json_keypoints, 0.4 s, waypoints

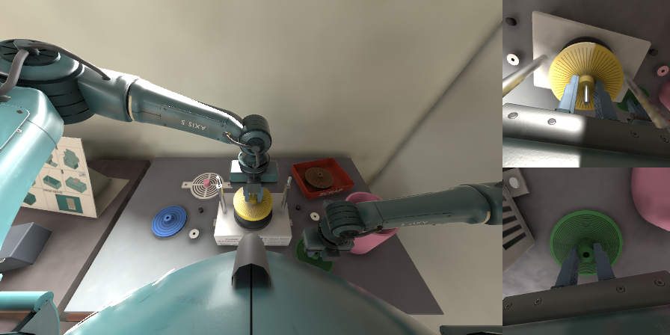R 275 -192 24, 0 -1 -100, -1 -100 1, 24. L 380 -6 159, 0 0 -100, 0 -100 0, 24. Base. Head 0 46. Camera 110 0 557, 70 0 -72, 0 -100 0
{"right": {"points": [275.4, -191.7, 144.2, 275.2, -170.7, 24.0, 275.0, -214.3, 24.3]}, "left": {"points": [380.4, -6.0, 279.1, 380.1, -27.6, 159.0, 380.3, 16.5, 159.2]}, "base": [0.0, 0.0, 0.000], "head": [0.000, 0.801]}

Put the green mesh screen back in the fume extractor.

{"right": {"points": [276.1, -191.6, 144.4, 275.8, -182.4, 24.3, 275.6, -202.4, 24.5]}, "left": {"points": [380.1, -5.3, 264.2, 380.3, -16.1, 144.3, 380.4, 4.4, 144.2]}, "base": [0.4, 0.1, 0.000]}
